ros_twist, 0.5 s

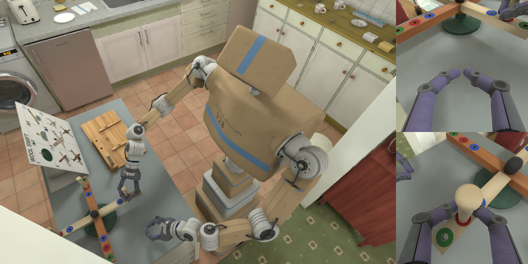R 559 -121 87, 56 50 -66, 67 -75 0, 0, tips 0 -10 144, 0 6 143. L 536 41 58, 57 -60 -56, -73 -69 0, 3, tips 0 10 146, 0 -9 146. Base. Camera 521 375 1100, -35 -49 -80, -82 57 1

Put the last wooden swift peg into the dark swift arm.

right_twist: {linear: {x: 0.039, y: -0.180, z: -0.001}, angular: {x: -0.03, y: 0.02, z: -0.19}}
right_gripper: {position: 0.029}
right_thumb: {thumb_x: 0.000, thumb_y: -0.010, thumb_z: 0.002}
right_index: {index_x: 0.000, index_y: 0.012, index_z: 0.003}
left_twist: {linear: {x: -0.001, y: 0.000, z: 0.001}, angular: {x: 0.00, y: 0.00, z: 0.00}}
left_gripper: {position: 0.003}
left_thumb: {thumb_x: 0.000, thumb_y: 0.000, thumb_z: 0.000}
left_index: {index_x: 0.000, index_y: 0.000, index_z: 0.000}
cmd_vel: {linear: {x: 0.000, y: 0.000}, angular: {z: 0.000}}
